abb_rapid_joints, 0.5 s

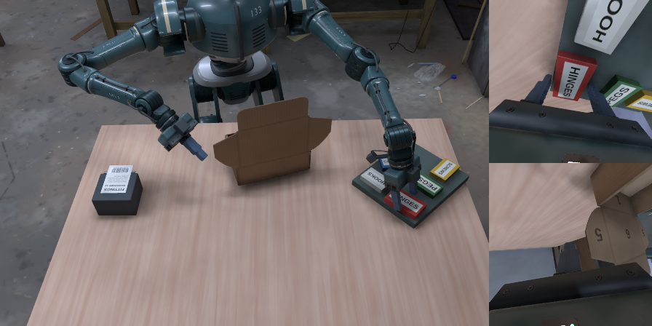R joints 74 72 -81 122 74 -32 11, 494 -187 958, 60 57 -57, -68 73 1, 0. L joints 76 24 -72 32 62 -72 41, 687 361 830, 26 16 -95, -55 84 0, 69. Torso joints 345. Base. Camera 1448 -195 1896, -69 9 -72, 20 98 -6
T_ROB_R: MoveAbsJ [73.9,72.5,-80.6,121.9,74.1,-32.4,11.2], vmax, fine, tool0;
T_ROB_R: g_MoveTo 0.0;
T_ROB_L: MoveAbsJ [76.2,24.2,-72.0,31.5,61.6,-71.7,41.3], vmax, fine, tool0;
T_ROB_L: g_MoveTo 69.4;
Set_torso [344.9];
Set_base [0.0,0.0,0.0];

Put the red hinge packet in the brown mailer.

T_ROB_R: g_MoveTo 0.1;
T_ROB_L: MoveAbsJ [75.5,23.2,-71.8,29.5,61.4,-70.4,40.6], vmax, fine, tool0;
T_ROB_L: g_MoveTo 62.4;
Set_base [-0.3,0.0,0.0];
